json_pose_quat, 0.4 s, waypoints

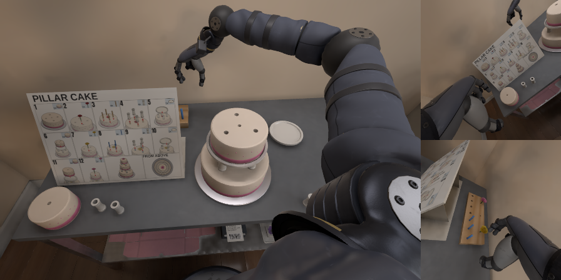R 646 -335 212, 2 -4 -100, 84 54 -1, 59, tips 15 11 124, 23 85 126, 6 85 125, -10 40 65, -21 39 59. L 448 260 330, -1 0 -100, -81 59 1, 47, tips 15 -5 124, 15 -89 125, 6 -44 74, -9 -40 66, -21 -39 59. Base. Head -35 49. Camera 114 -45 585, 54 -38 -75, -57 -82 0
{"right": {"position": [0.646, -0.335, 0.212], "rotation": [0.016, 0.477, 0.879, -0.013], "gripper": 0.059, "thumb": [0.015, 0.011, 0.124], "index": [0.023, 0.085, 0.126], "middle": [0.006, 0.085, 0.125], "ring": [-0.010, 0.040, 0.065], "little": [-0.021, 0.039, 0.059]}, "left": {"position": [0.448, 0.260, 0.330], "rotation": [0.003, 0.455, -0.891, -0.001], "gripper": 0.047, "thumb": [0.015, -0.005, 0.124], "index": [0.015, -0.089, 0.125], "middle": [0.006, -0.044, 0.074], "ring": [-0.009, -0.040, 0.066], "little": [-0.021, -0.039, 0.059]}, "base": [0.000, 0.000, 0.000], "head": [-0.610, 0.854]}

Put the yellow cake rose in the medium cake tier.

{"right": {"position": [0.751, -0.302, 0.116], "rotation": [0.098, 0.417, 0.903, -0.047], "gripper": 0.060, "thumb": [0.015, 0.009, 0.124], "index": [0.023, 0.084, 0.126], "ring": [-0.010, 0.040, 0.066], "little": [-0.021, 0.039, 0.060]}, "left": {"little": [-0.022, -0.039, 0.060]}}
